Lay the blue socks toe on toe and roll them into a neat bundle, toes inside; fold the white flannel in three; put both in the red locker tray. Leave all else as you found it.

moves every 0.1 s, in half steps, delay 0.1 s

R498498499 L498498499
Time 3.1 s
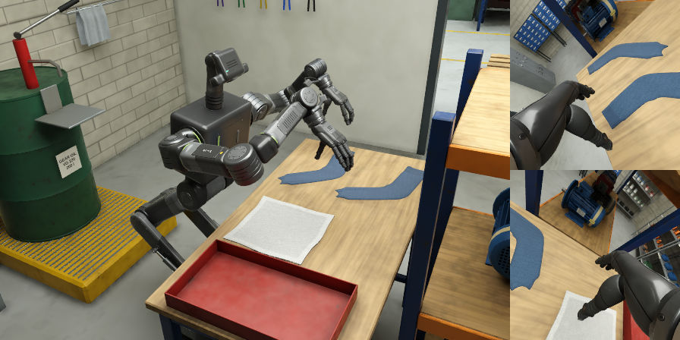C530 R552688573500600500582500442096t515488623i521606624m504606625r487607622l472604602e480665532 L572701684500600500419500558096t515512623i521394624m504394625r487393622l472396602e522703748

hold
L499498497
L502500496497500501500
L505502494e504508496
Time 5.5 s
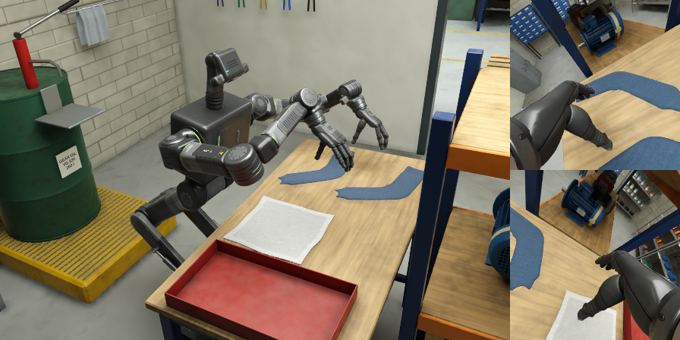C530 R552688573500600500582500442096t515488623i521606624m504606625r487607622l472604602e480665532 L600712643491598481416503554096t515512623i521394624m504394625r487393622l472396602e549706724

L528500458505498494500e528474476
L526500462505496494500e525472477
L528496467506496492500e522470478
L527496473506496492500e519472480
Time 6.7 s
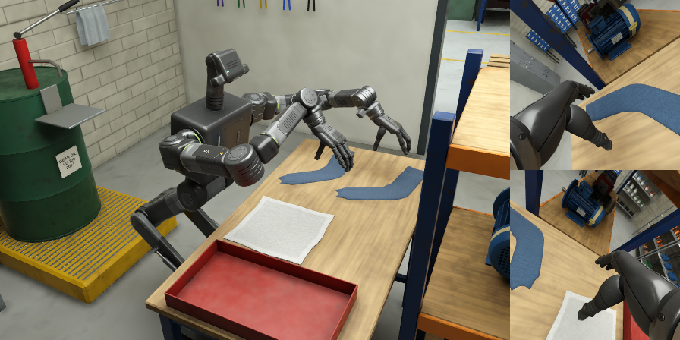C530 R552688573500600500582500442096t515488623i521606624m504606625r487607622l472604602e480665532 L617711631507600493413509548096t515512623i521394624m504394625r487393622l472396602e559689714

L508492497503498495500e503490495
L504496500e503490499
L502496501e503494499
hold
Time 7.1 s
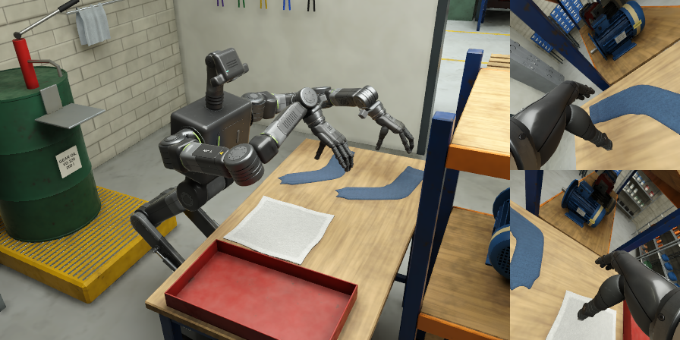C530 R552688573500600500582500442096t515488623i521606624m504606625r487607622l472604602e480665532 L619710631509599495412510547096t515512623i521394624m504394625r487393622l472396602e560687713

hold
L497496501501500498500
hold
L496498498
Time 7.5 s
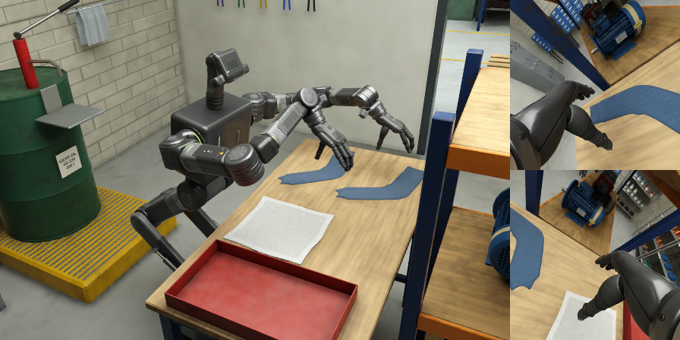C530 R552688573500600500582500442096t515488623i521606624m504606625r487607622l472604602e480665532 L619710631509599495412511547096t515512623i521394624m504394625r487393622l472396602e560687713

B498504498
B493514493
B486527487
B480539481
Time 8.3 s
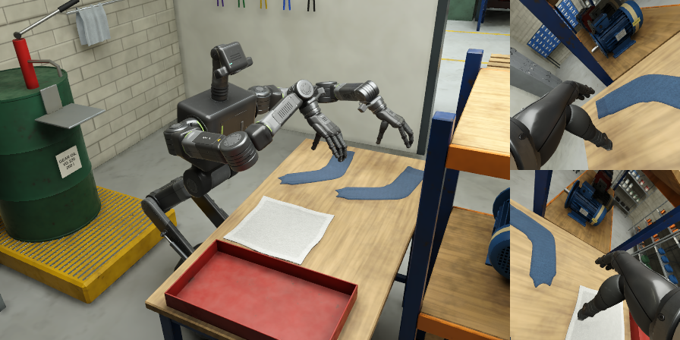C530 R551688593500600500576500435096t515488623i521606624m504606625r487607622l472604602e476665559 L623710645509599494417511555096t515512623i521394624m504394625r487393622l472396602e571687732

B479543478
B484533483
B490519490
B496507497
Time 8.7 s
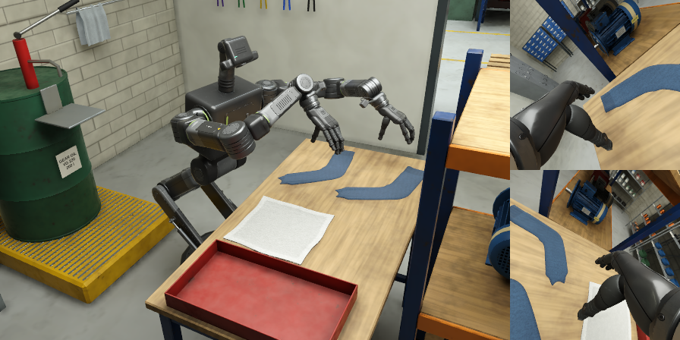C530 R551688604500600500572500431096t515488623i521606624m504606625r487607622l472604602e473665573 L625710652508599493420511559096t515512623i521394624m504394625r487393622l472396602e579687740

hold
hold
hold
hold
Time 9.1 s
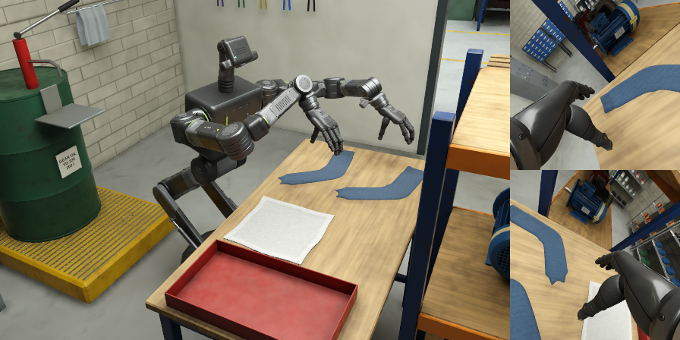C530 R551688603500600500572500431096t515488623i521606624m504606625r487607622l472604602e474665573 L625710650509599494420510559096t515512623i521394624m504394625r487393622l472396602e578687741

hold
hold
hold
hold
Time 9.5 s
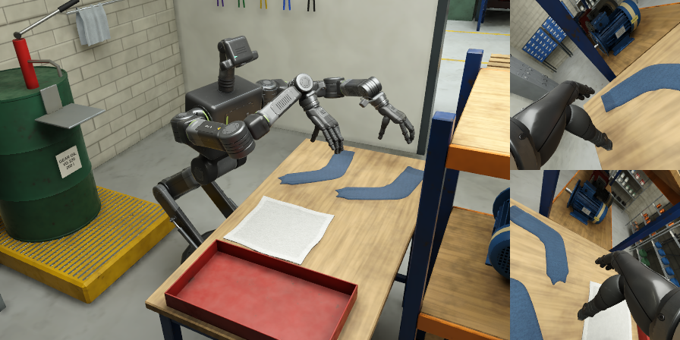C530 R551688604500600500572500431096t515488623i521606624m504606625r487607622l472604602e474665573 L625710651508599494420511559096t515512623i521394624m504394625r487393622l472396602e578687741

hold
R505516503499492497500t500501500i500499500m500499500r500499500l500499500e498498499 L504504496t500499500i500501500m500501500r500501500l500501500
R515534505499486497500t500506501i500494501m500493500r500493500l500495503e494500495 L510512489t500494501i500506501m500507500r500507500l500505503
R518544504499482497500t500512501i500489501m500488500r500488500l500492504 L512516486t500489501i500511501m500512500r500512500l500508504
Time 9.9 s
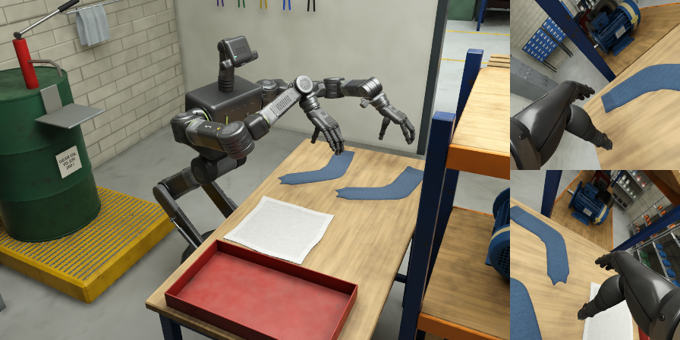C530 R552691604501600499576499435096t515490624i521603625m504604625r488604622l472603603e473665573 L626712650509599494420511559096t515510624i521397625m504396625r488396622l472397603e579687740

R518542504499482497500t500515501i500486501m500488500r500488500 L512516486t500485501i500514501m500512500r500512500
R518540504498482495500t500513500i500488500m500488500r500488500l501493503 L513514487t500487500i500512500m500512500r500512500l501507503
R519542507498482495500t500512500i500489500m500488500r500488500l501493503 L513514487t500488500i500511500m500512500r500512500l501507503
R519542507497482496500t500513500i500489500m500488500r500488500l500489502 L513514487t500487500i500511500m500512500r500512500l500511502
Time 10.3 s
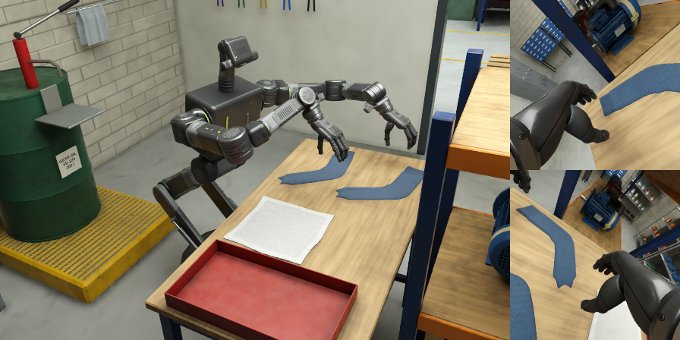C530 R557701605503600499584497445065t515507624i521586626m504588625r488587622l473593608e473670572 L630715647508599494420510559065t515493624i521414626m504413625r488412622l473407608e579689737

R519542507497482496500t500506500i500490500m500489500r500489500l500488501 L513514487t500488500i500512500m500512500r500512500l500514501
R520542505498482495500t500503500i500495500m500495500r500495500l500493500 L513514487t500496500i500501500m500501500r500505500l500508500
R518542504500482496500t500502500i500497500m500496500r500497500l500495500 L513514487t501487498i500506499m500503499r500505500l500506500
R518542504499482497500t500503500 L512514486t500499500i500503500m500504500
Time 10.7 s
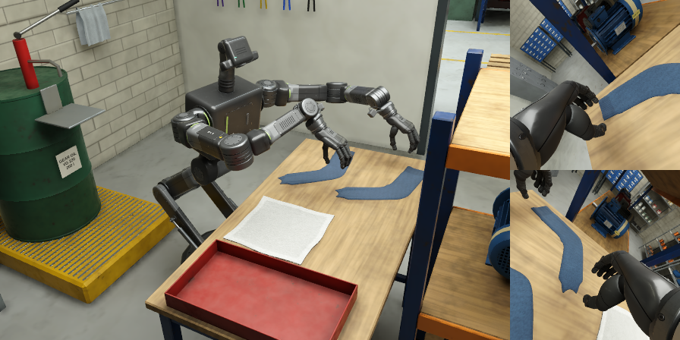C530 R562710606506600498590494457048t515514624i521577626m504578625r488578622l473581609e473676571 L633719644508599494420510559045t515481624i521422625m504420625r488422622l473420609e580690733

R518542504499482497500t500502500i500497500 L512514486t500496500i500505500m500503500r500502500
R519542507498482495500t500508499i500495499m500497499 L513514487t501487497i500510498m500506499
R517544506498484495500t500501500i500501500m500500499 L513516487t500502500i500499500m500501500
R518542504498484495500i500502500m500501500 L513516487t499506501
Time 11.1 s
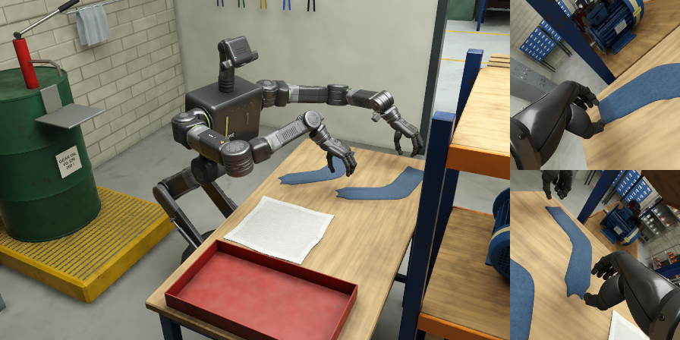C530 R566719607508600497594491468039t515520624i521574625m504575625r488577622l472579609e473682571 L636723641508599494420510559028t516472623i521431624m504427625r488424622l473423609e580692730

R518538504499484497500 L513512488
R512524504499488497500 L506506492
hold
hold
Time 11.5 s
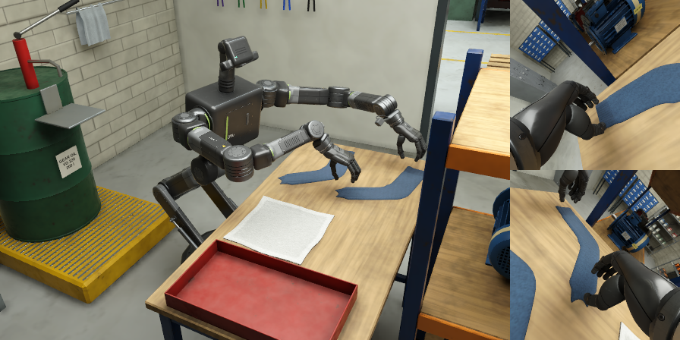C530 R569725608510599497597490477044t515518624i521576625m504577625r488577622l472579609e474685571 L638725640508599494420510559041t515481625i521425625m504425625r488424622l473423609e581693727

hold
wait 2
R496496500 L496494500
R494494499
hold
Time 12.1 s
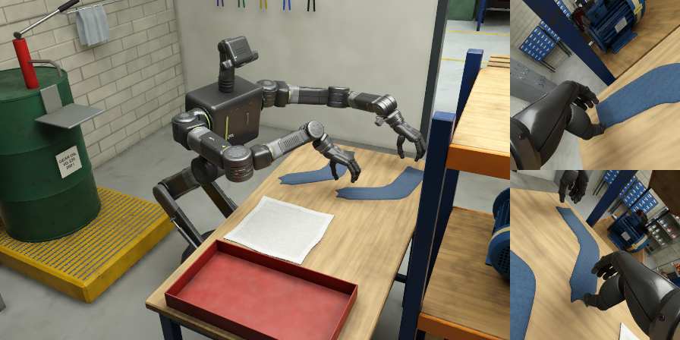C530 R569725608510599497597490476044t515518624i521576625m504577625r488577622l472579609e473685571 L638725640508599494420510559041t515481625i521425625m504425625r488424622l473423609e581693728

hold
hold
R498522499 L498522499
R498546499 L497546496
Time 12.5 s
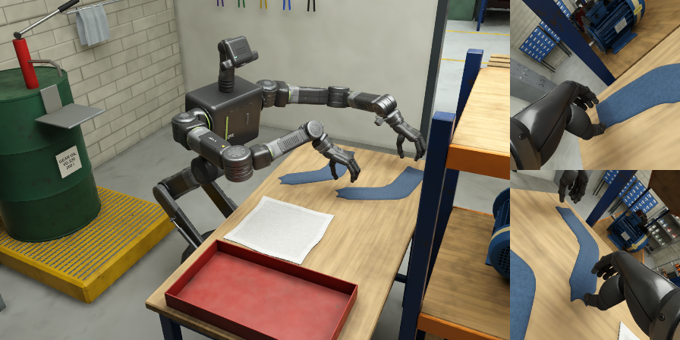C530 R569726608510599497597489476044t515518624i521576625m504577625r488577622l472579609e473686571 L638726640509599494420511559041t515481625i521425625m504425625r488424622l473423609e581693728

R496560498 L497558496
R496554498 L497550496
R496542498 L496542500e497510501
R498530499 L496530500
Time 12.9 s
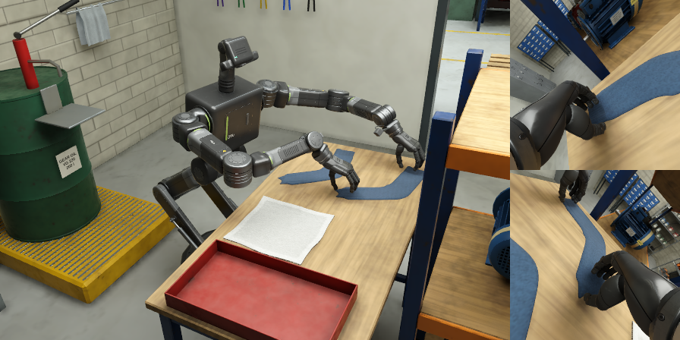C530 R569738607510599497597489476044t515517624i521576625m504577625r488577622l472579609e472692571 L638738639509599494420511559041t515481625i521425625m504425625r488424622l473423609e580697728

R497516501 L497514501
hold
R498512499
hold
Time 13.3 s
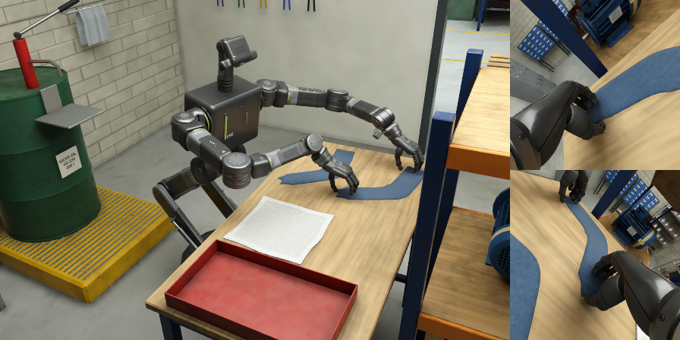C530 R568738608510599498597490476043t514519624i521576625m504577625r488577622l472579609e473692572 L638738639509599493420511559040t515480624i521425625m504425625r488424622l473423609e580697728

Rt501498501 Lt501502500
R501510498t501500500i500499500r500495500l500495500 L500508500t501499500i500501500r500503500l500503500
R504508497t501505500i500497500m500499500r500494500l500494500 L501506498t501493500i500504500m500502500
R504506497t501514498i500493499m500496499 L504504497t501485498i500508499m500504500r500505500l500504500
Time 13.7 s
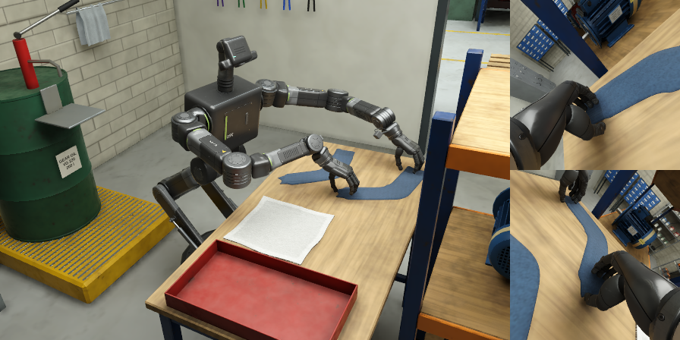C530 R569738607509600498597490476042t514518624i521574625m504576625r488572622l472574609e473692572 L638738639508599494420510559037t515479624i521428625m504426625r488427622l473425609e580697727

R505506498t502525495i500488498m500494499 L504504496t502475494i500512498m500506499r500503500l500503500
R506506496t502523495i500489498m500493499r500497500l500498500 L505502494t502477493i500512497m500507498r500504500l500505500
R505500498t503523492i499487497m500491498r500495500l500496500 L503498495t501485495i500509498m500507498r500506500l500506500
R501496498t502515494i499489497m500491498r500494500l500494500 L499494497t501488496i499509498m500507499r500506500l500506500
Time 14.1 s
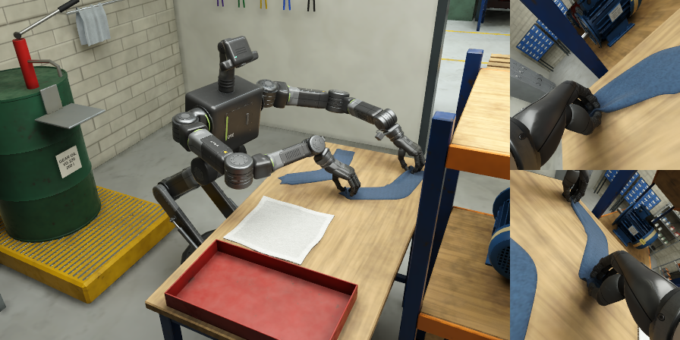C530 R571739607510599498597490476006t517544619i521562623m504568624r488569622l472571609e474692572 L639739638508599494420510559003t517455618i521440623m504434623r488432622l472430609e580697726

R501496498t501510497i500491498m500493499r500494500l500493500 L501494498t500493498r500505500l500505500
R504496497502500505500t501508497i500490498m500495500r500495500 L504494496503500504500t501490496i500509497m500505499r500504500l500504500
R508496497504500515500t501509497i500489497m500496500r500496500l500496500 L505494494510500512500t501490496m500504499r500504500l500504500
R510494498504500522500t501511495i499487496m500495499r500496500l500496500 L506494492513500518500t501488495i500511497m500505500r500504500l500504500
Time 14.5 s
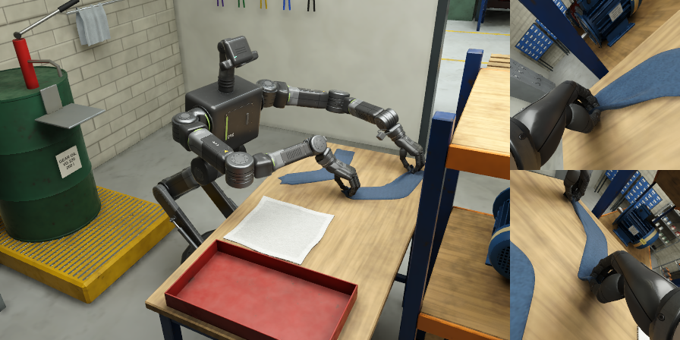C530 R572739606503600499597497476000t517546619i521560624m504560623r488562622l472564609e476691574 L640738637503600498420504559000t517453619i521440624m504440623r488439622l472437609e580697723

R510496498506500523500m500495499r500496500l500496500 L506494492514500521500i499512497m500504500
R508496497506500523500t501513494i500486495m500495499l500497500 L507496495514500521500t501487494i499513496m500504499r500503500l500503500
R508498497505500525500t501514494i500486495r500497500l500497500 L505496494514500521500t501485493i499514495m500505498r500503500l500503500
R508500497505500525500t501515493i500485495m501495499 L505498494515500519500i499514495
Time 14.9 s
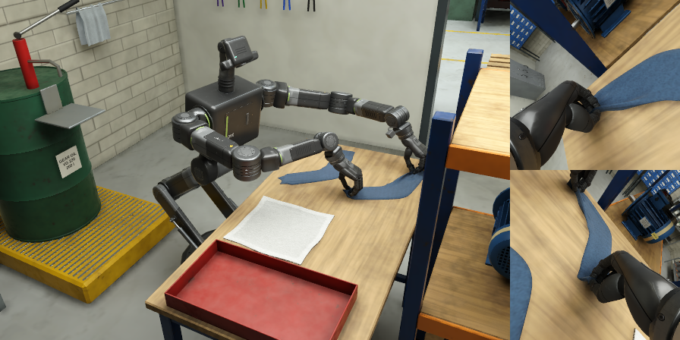C530 R573738606488599503596513476000t517546619i521560624m504558623r488558622l472560609e482688579 L642738636490599507420488559000t517453620i521440624m504442623r488442622l472441609e581694711

R510500498505500525500t501515493r500498500 L508498493515500519500t502484493i499515495r500502500
R507502499504500520500t501516493r500498500l501498500 L504500496513500515500t502484492m501504499l500501500
R503502499502500510500t501517492i499485494m500495498 L499500497507500508500t502483492i500516494m501505499r500502500l500501500
R500492500m500494498r500498500l500498500e505486507 L496490500498498495500l500502500
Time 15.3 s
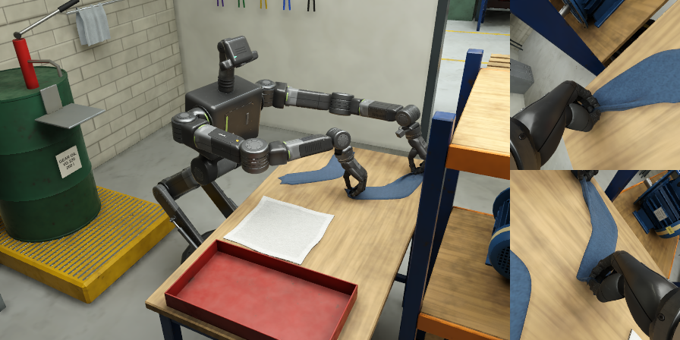C530 R575738606475597506594526477000t517546620i522559625m505557624r488556622l473557609e488686586 L642738636479597515422474558000t517454620i521440625m504444623r488444622l472442609e580690699

R501472503i498484494e504474504 L490472502488498483500t502482491m500505498
R496452507t501517492e504468502 L479452510482498473500i499517494m500505498r500501500
R487444513500498500500l500499500 L466444519480498472500l500501500
R476442517t502518491i499483494m500494498r500499500 L454444526480498472500m500505498r500501500
